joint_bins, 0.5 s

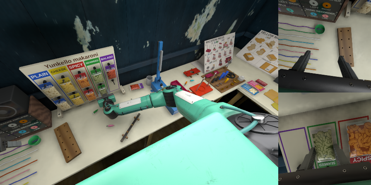R joints 51 18 -93 81 -34 -67 -73, 717 -18 107, 99 2 -17, -2 100 -1, 48. L joints 103 86 -119 130 64 -64 -130, 472 419 233, 34 0 -94, 0 -100 0, 73. Torso joints 701. Base. Camera 136 -19 747, 57 -28 -78, -43 -90 1

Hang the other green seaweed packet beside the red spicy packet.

128 127 128 126 126 128 128 157 128 128 128 128 128 128 128 168 128 128 128 128
